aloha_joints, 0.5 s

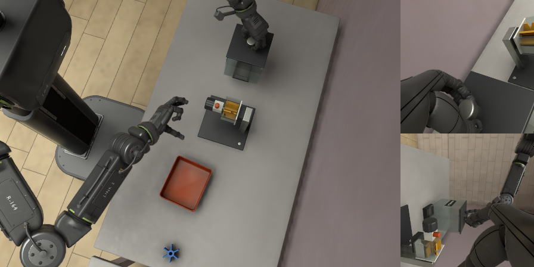R joints 61 47 -84 124 37 -27 -25, 463 6 268, 71 28 -64, -26 96 14, 81, tips 13 -11 103, 20 89 104, 5 90 105, -9 33 56, -18 32 50. L joints 81 63 -98 87 88 -37 -1, 584 329 215, 0 0 -100, -91 42 0, 23, tips 13 -20 104, 20 -55 105, 5 -57 105, -9 -36 47, -18 -35 42. Torso joints 846. Base. Camera 601 -261 1251, -8 24 -97, 95 30 0
[1.418, 1.097, -1.714, 1.512, 1.528, -0.644, -0.017, 0.29, 0.013, -0.020, 0.104, 0.020, -0.055, 0.105, 0.005, -0.057, 0.105, -0.009, -0.036, 0.047, -0.018, -0.035, 0.042, 1.068, 0.814, -1.460, 2.166, 0.645, -0.479, -0.436, 1.00, 0.013, -0.011, 0.103, 0.020, 0.089, 0.104, 0.005, 0.090, 0.105, -0.009, 0.033, 0.056, -0.018, 0.032, 0.050, 0.846, 0.000, 0.000, 0.000]

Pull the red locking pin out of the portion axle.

[1.418, 1.098, -1.714, 1.513, 1.528, -0.644, -0.017, 0.59, 0.013, -0.009, 0.104, 0.020, -0.069, 0.105, 0.005, -0.069, 0.105, -0.009, -0.034, 0.052, -0.018, -0.033, 0.049, 1.068, 0.815, -1.460, 2.167, 0.644, -0.480, -0.436, 1.00, 0.013, -0.010, 0.103, 0.020, 0.089, 0.104, 0.005, 0.090, 0.105, -0.009, 0.033, 0.056, -0.018, 0.032, 0.050, 0.846, 0.000, 0.000, 0.000]
